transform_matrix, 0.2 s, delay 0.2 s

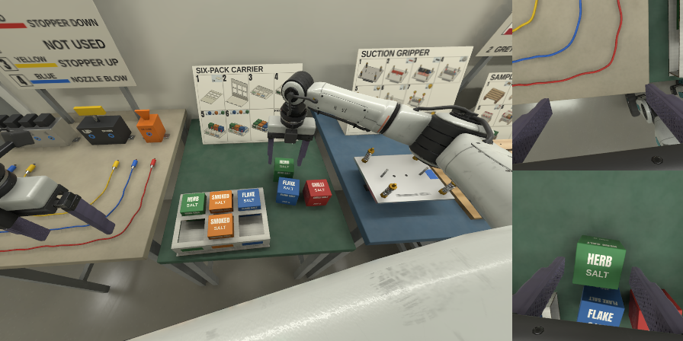R 527 -225 90, 0 0 -100, -35 -94 0, 88. L 389 325 173, 0 0 -100, -16 -99 0, 128. Base. Head -15 52. Camera 142 -19 576, 60 -16 -79, -26 -97 0
right matrix: 0.938 -0.347 -0.003 0.527 -0.347 -0.938 -0.001 -0.225 -0.003 0.002 -1.000 0.090; gripper: 0.088
left matrix: 0.987 -0.159 -0.003 0.389 -0.159 -0.987 0.003 0.325 -0.003 -0.003 -1.000 0.173; gripper: 0.128
base: 0.000 0.000 0.000
head: -0.262 0.907

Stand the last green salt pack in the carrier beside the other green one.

right matrix: 0.936 -0.353 -0.001 0.527 -0.353 -0.936 -0.002 -0.225 0.000 0.003 -1.000 0.064; gripper: 0.048
